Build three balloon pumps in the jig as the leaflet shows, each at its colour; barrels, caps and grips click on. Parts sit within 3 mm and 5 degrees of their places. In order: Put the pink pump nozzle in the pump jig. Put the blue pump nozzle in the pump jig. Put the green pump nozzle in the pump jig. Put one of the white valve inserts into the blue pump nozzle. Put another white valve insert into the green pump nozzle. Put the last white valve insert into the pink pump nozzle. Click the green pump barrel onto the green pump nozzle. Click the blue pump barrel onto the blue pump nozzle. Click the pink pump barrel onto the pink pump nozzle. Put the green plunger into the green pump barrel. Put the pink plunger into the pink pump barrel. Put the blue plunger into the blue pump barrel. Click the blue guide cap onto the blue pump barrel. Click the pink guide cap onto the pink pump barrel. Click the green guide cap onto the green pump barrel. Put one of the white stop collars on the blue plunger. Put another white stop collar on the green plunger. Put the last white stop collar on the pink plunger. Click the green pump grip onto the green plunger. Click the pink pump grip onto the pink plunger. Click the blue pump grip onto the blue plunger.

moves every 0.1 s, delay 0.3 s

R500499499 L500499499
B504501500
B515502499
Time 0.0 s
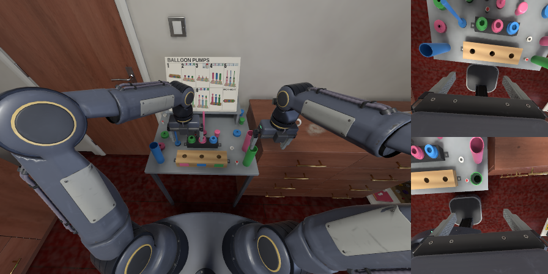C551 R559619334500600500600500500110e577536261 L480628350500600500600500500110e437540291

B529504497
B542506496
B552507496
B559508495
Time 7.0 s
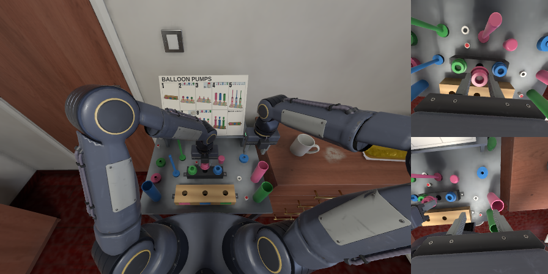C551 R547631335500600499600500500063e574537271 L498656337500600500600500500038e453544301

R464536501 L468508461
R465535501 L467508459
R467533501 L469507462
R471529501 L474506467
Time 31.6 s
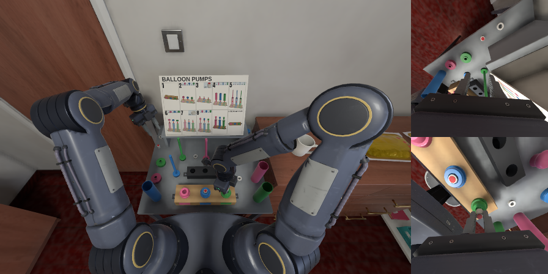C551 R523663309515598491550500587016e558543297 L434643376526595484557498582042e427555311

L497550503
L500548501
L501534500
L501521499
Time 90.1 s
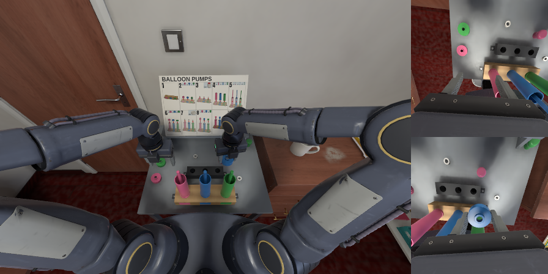C551 R519634328500600500599500517051e568537280 L452636325501600500600499500076e423536266

R473461474 L475549508
R474465474 L481551506
R475480476 L487552504
R479497479 L493548502
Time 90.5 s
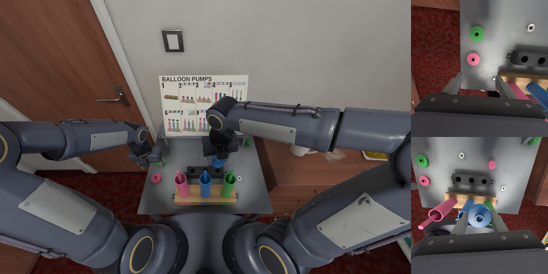C551 R509619319500600500599500517051e568535274 L440652330501600499600499500076e423537275

R487509487 L497536501
R495512494 L500523500
R500509498 L501510500
hold
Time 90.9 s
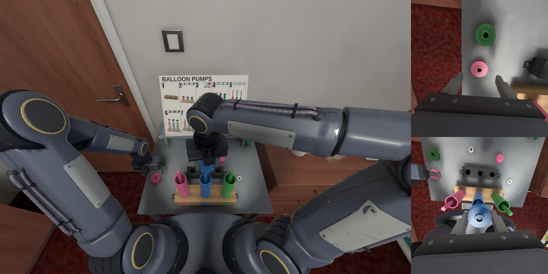C551 R499613309500600500599500517051e565535273 L435675331500600499600500500076e425546297

hold
L500499499
hold
hold
hold
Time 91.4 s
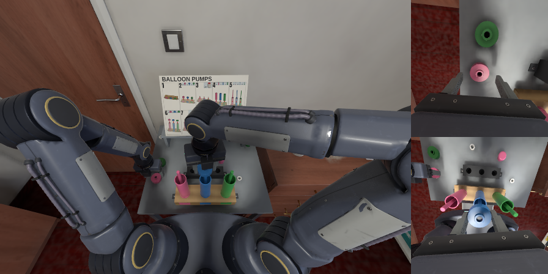C551 R499616309500600500599500517051e565535274 L434677331500600500600500500076e425547300

hold
hold
R502500499 L501499500
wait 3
R501504498 L501504499
R501510497 L501509499500501501500
R501514497 L501516499
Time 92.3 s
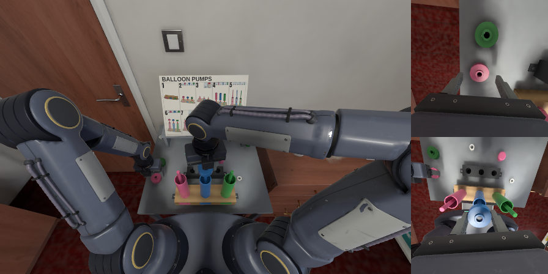C551 R499616309500600500599500517051e565535274 L435677332500600500600500500076e425547300

R501514498 L501519499
R501514498 L500517499
R500515499 L500511499
R500521499 L501505499
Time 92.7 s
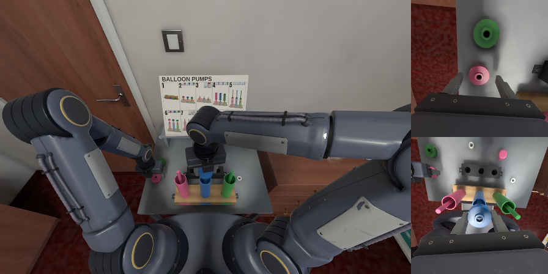C551 R499621309500600500599500517051e564535275 L435683331499600500600501499076e427551306

R500527500e494503514
R501525499e494503514
R501520499 L500499499
R501516499
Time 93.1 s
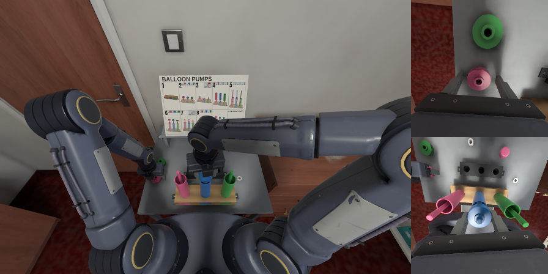C551 R499628309500600500599500517051e563535277 L435687331499600500600501499076e428553309

R501515499
R500513499
R501512499
R501512499
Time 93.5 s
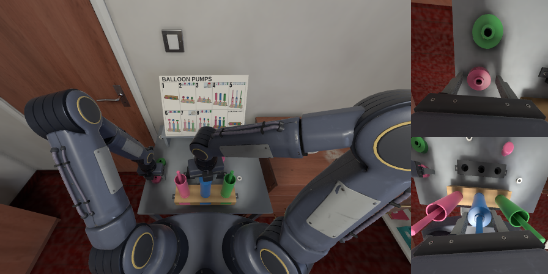C551 R499638309500600500599500517051e560536283 L435687331499600500600501499076e428553309

hold
R502506498
R502502498
R502496498
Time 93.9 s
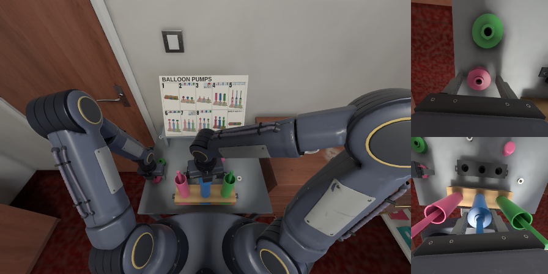C551 R499639309500600500599500517051e559537284 L435687332499600500600501499076e428553309

R501490498
R501487499
R501488499
R501493499
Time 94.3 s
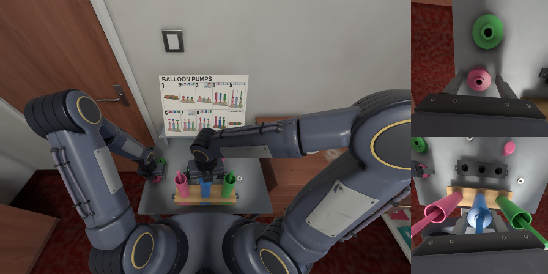C551 R499637309499600500599501517051e560536282 L435687331499600500600501499076e428553309

hold
hold
hold
R501504499
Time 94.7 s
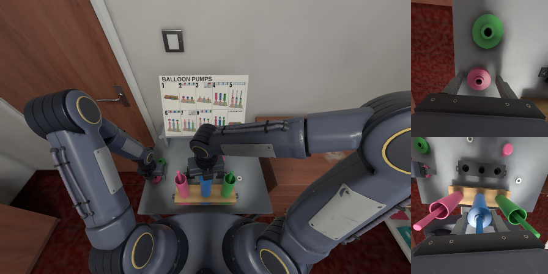C551 R499634309500600500599500517051e561536281 L435686331499600500600501499076e428553309

R501508499
R501510499
R501509499
R501506499
hold
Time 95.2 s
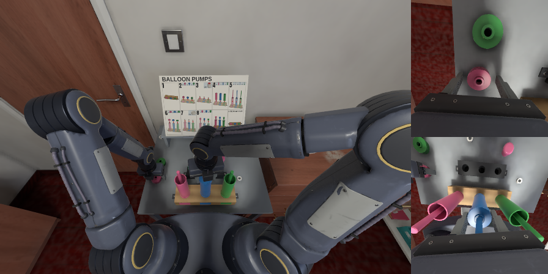C551 R499636309499600500599501517051e561536281 L435687331499600500600501499076e428553309

hold
R501500499500500499516 L500500499500500500460
L500500499500500500460
L501499499500500500460
hold
L501499499500500500460
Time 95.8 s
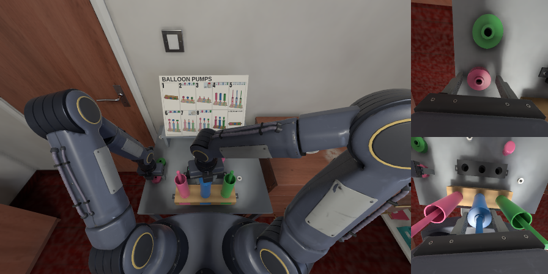C551 R499638309499600500599501517051e559536283 L435687331499600500600501499076e428553309

L500500500500500500490
R500498499 L500499500500500500490
R500492499 L500493499501500500490
R500484499 L500485499
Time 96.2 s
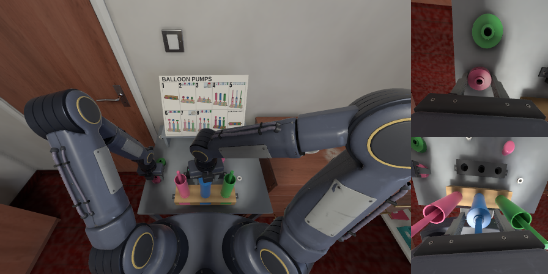C551 R499638309500600500599500517067e559536283 L435687331500600500600500499051e428553309

R501469499 L501473499
R503457499 L502462499
R508450501 L504453497
R516450505500501500500 L506449496
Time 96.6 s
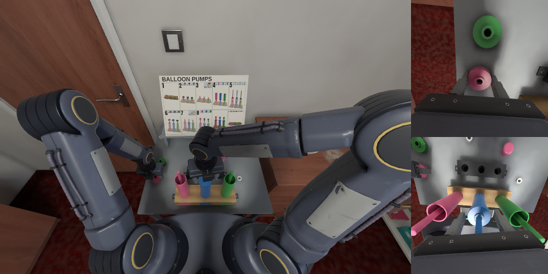C551 R499635309500600500599500517067e560536281 L435684331500600500600500499051e428551306

R531466511500502500500 L510449494
R543487516500503500500 L513450493
R549508518500504500500 L518450491
R548523518500504500500 L521452489499499500500
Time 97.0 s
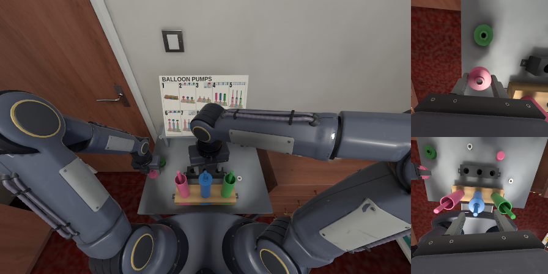C551 R504614311500600500599500516067e570535270 L437663331500600501600500499051e425540284

R546530517500504499500 L524455487
R544532516501504499500 L526458485
R544533516501503499500 L530459483
R543533515501503500500 L532461482
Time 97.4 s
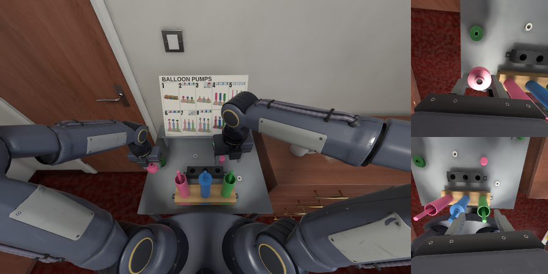C551 R521617318499600500599501512067e574535265 L443645327500600501600500500051e423536270

R542533516500503500500 L533463482
R542532516500504499500 L533464482
R543533517501504499500 L533464482
R541535515501503500500 L533468482
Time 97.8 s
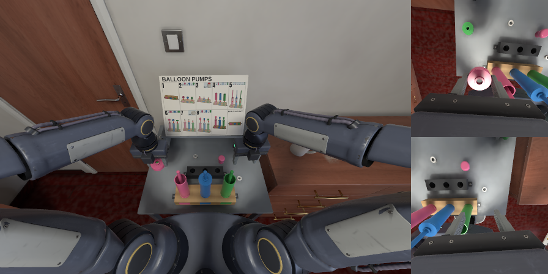C551 R542633325499600500600501506067e576536267 L456625320499600500600501500051e420536257

R533538512501502500500 L530484484
R523539509501502499500 L525501487
R513533505 L515511491500500499500
R504520501 L505512496
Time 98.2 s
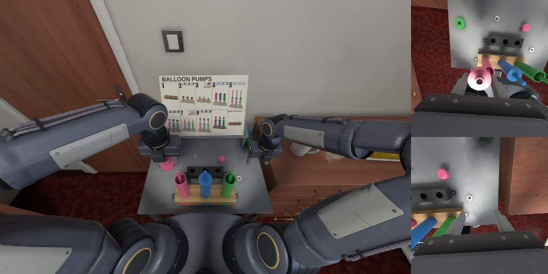C551 R557646331500600500600500502067e577538273 L468613313499600500600501500051e419536255

R500509499 L501508498
R499503499
hold
hold
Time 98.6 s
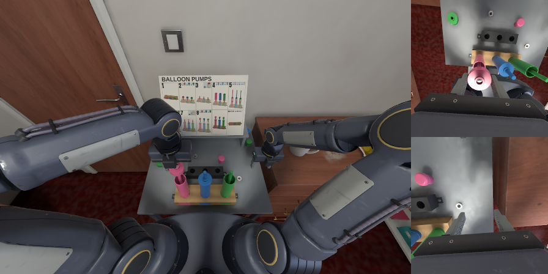C551 R564659334500600500600500500067e577541284 L475616310500600500600500500051e420536258

hold
hold
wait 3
L499500498
hold
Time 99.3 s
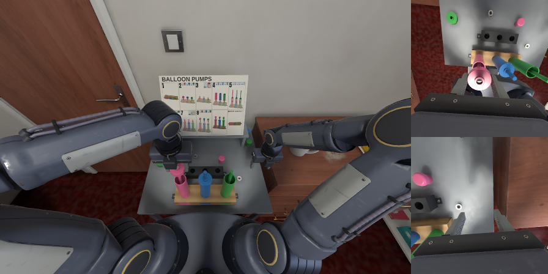C551 R564660334500600500600500500067e577541285 L475616310500600500600500500051e420536258

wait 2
L499505498
L499510498
L499513498
L499514497
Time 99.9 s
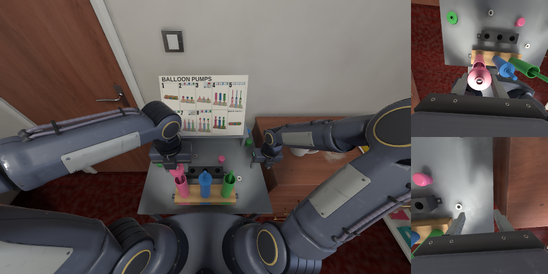C551 R564660334500600500600500500067e577541285 L475616309500600500600500500051e420536257

L499514498
L499515498
L499521498
L500527498
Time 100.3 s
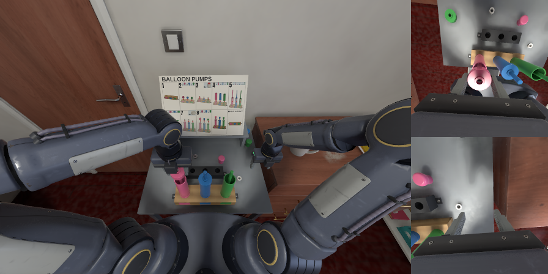C551 R564660334500600500600500500067e577541285 L475622309500600500600500500051e421536259

L500525499
L500520499
L500515498
L499515498
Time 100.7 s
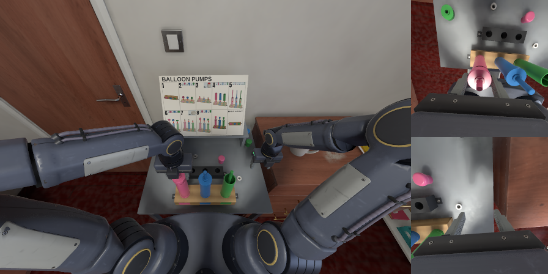C551 R564660334500600500600500500067e577541285 L475632309500600500600500500051e423535262

L499513499
L499512498
L499512498
L499509498
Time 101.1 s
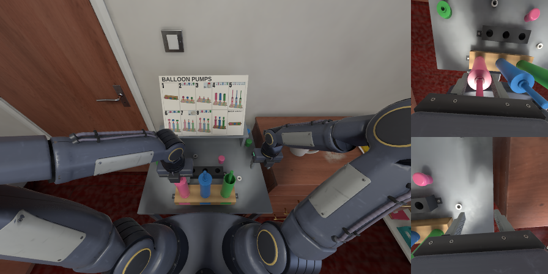C551 R564660334500600500600500500067e577542285 L475638309500600501600500500052e425535267

L498504498499499500490
L498499498499499500490
L498493498499499500490
L499487498
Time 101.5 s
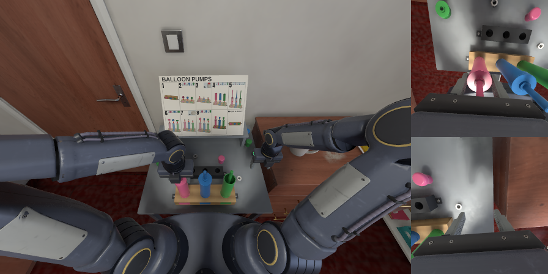C551 R564660334500600500600500500067e577542285 L475639309500600501600500500051e426535267

L500485498
L500489499
L500494499
hold
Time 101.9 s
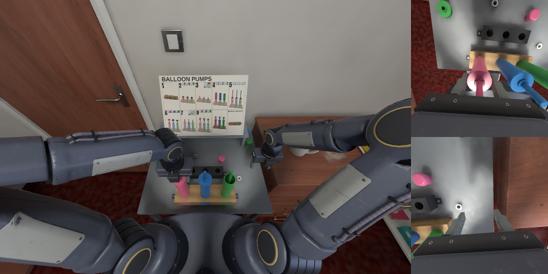C551 R564660334500600500600500500067e577541284 L475636308501600500600499501051e425535265

hold
hold
L499503499
L499508499
L500510499
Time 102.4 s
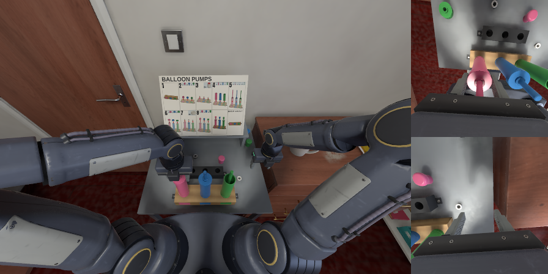C551 R564660334500600500600500500067e577541285 L475634308500600500600500501051e424535264

L500509499
L500505499
L499502499
hold
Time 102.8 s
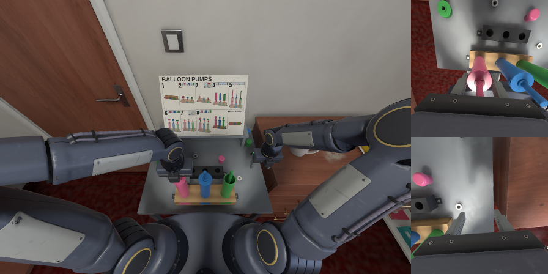C551 R564660334500600500600500500067e577541284 L475637308501600500600499501051e425535265

hold
L500500499500500501525
hold
hold
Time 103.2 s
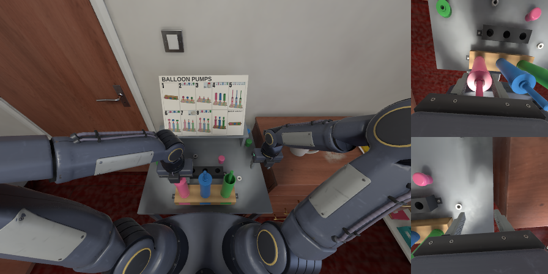C551 R564660334500600500600500500067e577541285 L475638309501600500600499501051e425535267

L499499499
hold
hold
hold
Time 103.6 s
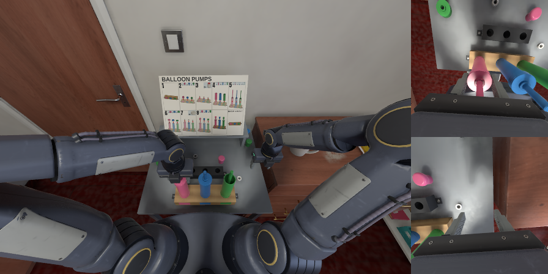C551 R564660334500600500600500500067e577541285 L475639309500600500600500500058e426535267

L500494499
L500487499
L499474500
L497463501
